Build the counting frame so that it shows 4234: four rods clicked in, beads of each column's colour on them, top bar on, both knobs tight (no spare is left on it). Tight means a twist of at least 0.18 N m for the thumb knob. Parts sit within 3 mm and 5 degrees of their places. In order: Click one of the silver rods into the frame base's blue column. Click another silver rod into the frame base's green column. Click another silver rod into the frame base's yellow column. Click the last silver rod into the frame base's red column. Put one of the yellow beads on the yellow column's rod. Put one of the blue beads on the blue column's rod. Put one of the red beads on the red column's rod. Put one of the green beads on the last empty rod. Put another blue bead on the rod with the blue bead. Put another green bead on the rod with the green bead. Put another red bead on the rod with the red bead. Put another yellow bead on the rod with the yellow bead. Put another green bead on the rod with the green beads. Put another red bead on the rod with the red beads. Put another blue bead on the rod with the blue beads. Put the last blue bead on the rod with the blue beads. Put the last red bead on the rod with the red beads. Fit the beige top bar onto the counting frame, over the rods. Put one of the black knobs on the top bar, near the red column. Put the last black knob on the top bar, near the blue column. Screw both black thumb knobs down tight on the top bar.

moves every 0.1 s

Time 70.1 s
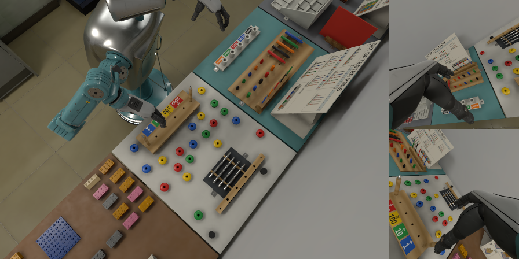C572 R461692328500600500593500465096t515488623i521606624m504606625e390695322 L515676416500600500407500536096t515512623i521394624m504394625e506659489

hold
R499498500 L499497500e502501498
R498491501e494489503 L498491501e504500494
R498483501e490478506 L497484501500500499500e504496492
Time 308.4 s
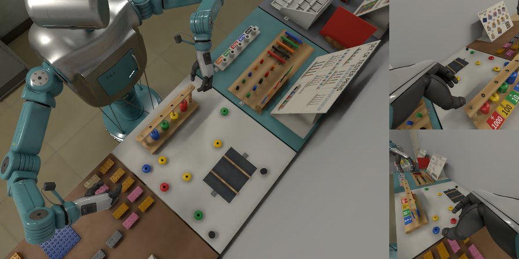C572 R432698270506582557599500489028t515517624i515577626m506543574e358694285 L507704369467592480447500585038t515480624i521427625m504427625e522685466

L543494530497510506500e490504535
L543494531498510506500e492504524
L543494531498511506500e494505517
L543494530498511506500e497503508
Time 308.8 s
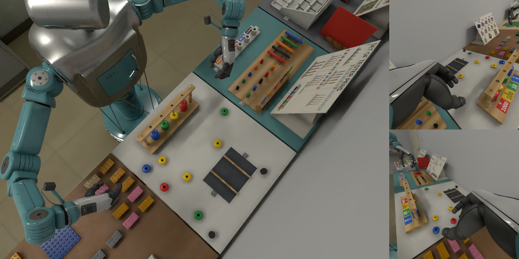C572 R432699270506582557599500489028t515517624i515577626m506543574e358694285 L525702383456588482460499592038t515480624i521427625m504427625e518687478

L542494529498510506500
L539494528498509506500
L534496525498508505500
L528497520499507504500
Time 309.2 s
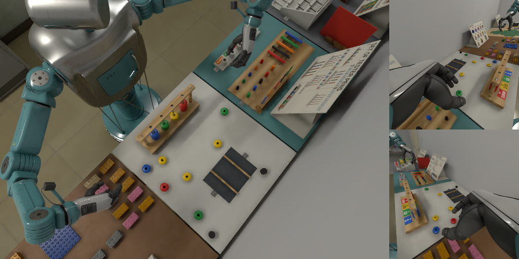C572 R432698270506582557599500489028t515517624i515577626m506543574e358694285 L539699393447583484471500596038t515480624i521427625m504427625e519688477

L520498514500505502500
L513498509500503501500
L506499504
L502500501500501500500
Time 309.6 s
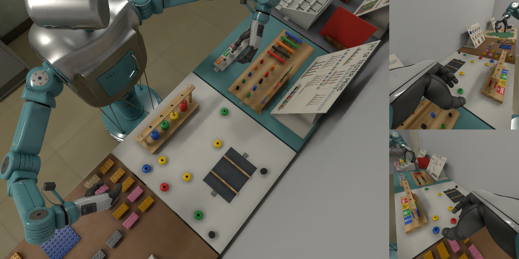C572 R432698270506582557599500489028t515517624i515577626m506543574e358694285 L545698397444582486476500597038t515480624i521427625m504427625e520687473

hold
hold
B501500499
B503500491
B507501477
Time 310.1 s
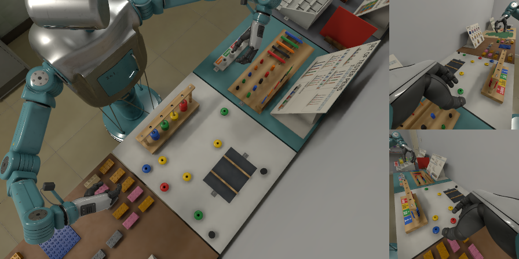C572 R431698270507582557599500488028t515517624i515577626m506543574e357694285 L545698396444582487478500597038t515480624i521427625m504427625e521687471

B511502462
B515502449
B518502439
B520502433
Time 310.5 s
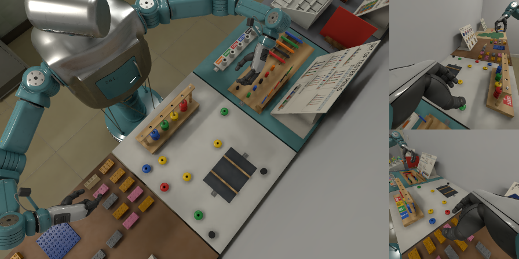C572 R416698263514582555597500476028t515517624i515577626m506543574e343694288 L545699374443582494490500599038t515480624i521427625m504427625e532687448

B520502432
B519502435
B517502442
B514502453
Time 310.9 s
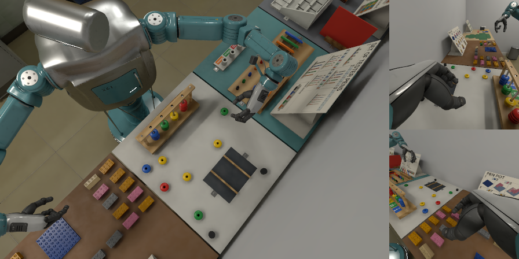C572 R391699255525582551590500457028t515517624i515577626m506543574e324694295 L540699338443582506510500599038t515480624i521427625m504427625e542687414

B510501466
B505500482
hold
hold
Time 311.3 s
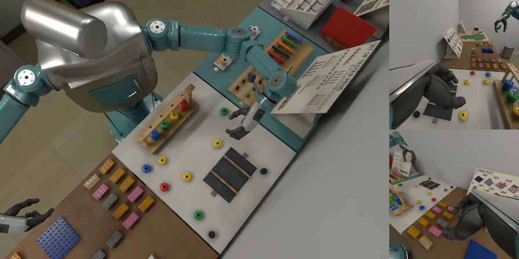C572 R379699254529582549586500449028t515517624i515577626m506543574e318694298 L535699323444582511519500598038t515480624i521427625m504427625e543687402

hold
hold
hold
hold
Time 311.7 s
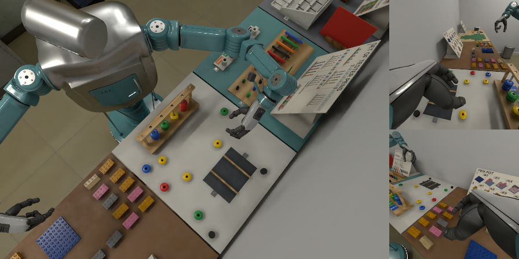C572 R379699254529582549586500449028t515517624i515577626m506543574e318694298 L535699324444582511518500598038t515480624i521427625m504427625e543687403

hold
L504504496500498498500
L509509492501496496500
L515515487501493494500
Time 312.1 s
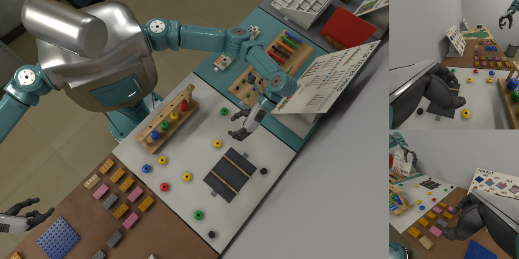C572 R379698254529582549586500449028t515517624i515577626m506543574e318694298 L537700322446583510516499599038t515480624i521427625m504427625e543688402

L521520482501491492500
L526525478502489489500
L529528475502487487500
L530529474502486486500
